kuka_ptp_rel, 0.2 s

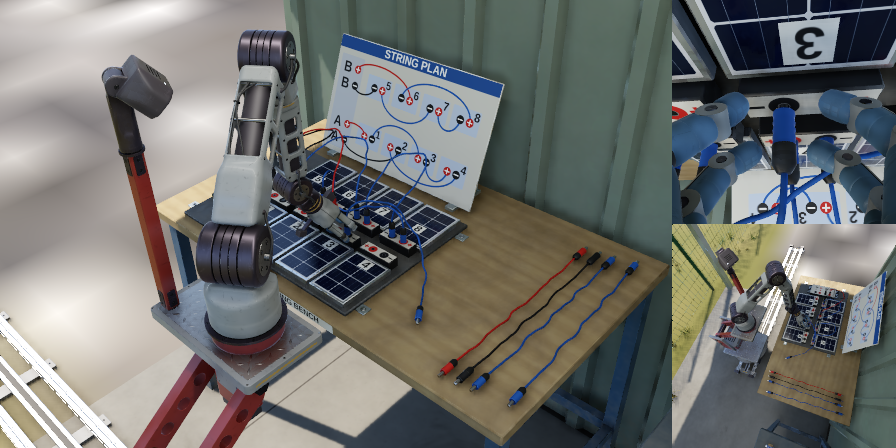R joints -33 44 131 42 -32 -96, 701 202 75, 58 -4 -81, 7 100 0, 43, tips 18 -29 147, 18 30 147, -18 23 146, -18 -23 147. Torso joints 513. Camera -415 -1007 1267, 55 60 -58, 71 -70 -6

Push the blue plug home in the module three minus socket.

PTP_REL {A1 0.34, A2 -2.95, A3 0.37, A4 2.48, A5 2.42, A6 -3.21}
GRIP(43.1)
